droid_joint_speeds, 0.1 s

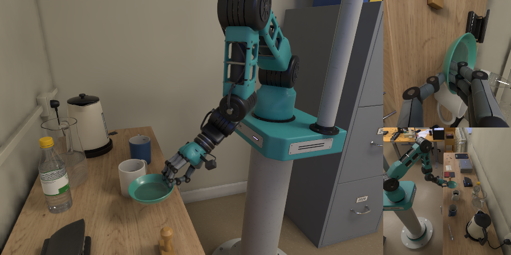R joints -39 56 135 34 -53 46, 466 207 94, 74 17 -65, 63 15 76, 0, tips 0 -10 120, 19 7 123, 0 3 122, -19 6 123. Camera 586 786 489, -27 -89 -37, -96 29 1

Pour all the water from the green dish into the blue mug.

[-0.12, -0.27, 0.14, 0.36, 0.54, 0.67, 1.00, 0.000, 0.000, 0.000, 0.000, 0.000, 0.000, 0.000, 0.000, 0.000, 0.000, 0.000, 0.000]
